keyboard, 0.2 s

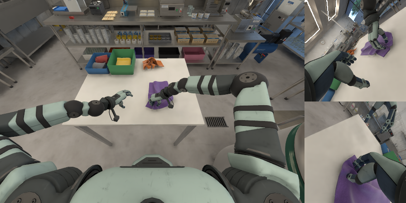R 19 593 371, -1 100 1, -98 -1 18, 22, tips 12 22 104, 17 59 105, 3 55 105, -11 52 102. L -149 505 343, 20 93 31, -50 37 -78, 70, tips 12 2 105, 17 -81 106, 3 -81 106, -10 -81 102. Base. Head 0 56. Camera 1409, 0 83 56, 100 0 0

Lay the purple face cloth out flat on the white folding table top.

B -42 -3 0.1
